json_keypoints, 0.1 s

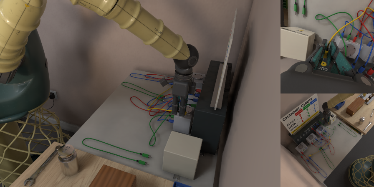R 733 -471 165, 0 1 -100, 60 80 0, 13. Base. Camera 400 -1113 709, 21 81 -55, 97 -26 0
{"arm": {"points": [732.8, -472.0, 285.1, 722.9, -484.4, 165.1, 742.5, -458.2, 165.2]}, "base": [0.0, 0.0, 0.000]}

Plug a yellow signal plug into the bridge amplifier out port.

{"arm": {"points": [736.9, -474.0, 282.4, 731.4, -482.2, 162.4, 743.4, -466.2, 162.5]}, "base": [0.1, 0.0, 0.000]}
